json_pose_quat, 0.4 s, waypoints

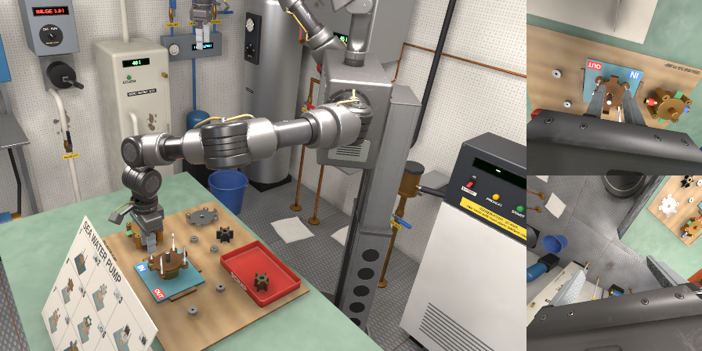R 573 -241 543, 0 0 -100, 0 100 0, 110. L 577 446 153, 0 0 -100, 67 -74 0, 31. Base. Camera 235 1295 909, 4 -86 -51, -99 -9 7
{"right": {"position": [0.573, -0.241, 0.543], "rotation": [0.000, 0.000, -1.000, 0.000], "gripper": 0.110}, "left": {"position": [0.577, 0.446, 0.153], "rotation": [0.001, -0.933, -0.360, 0.002], "gripper": 0.031}, "base": [0.000, 0.000, 0.000]}

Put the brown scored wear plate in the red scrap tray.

{"left": {"position": [0.576, 0.446, 0.080], "rotation": [-0.003, -0.934, -0.356, -0.001]}}
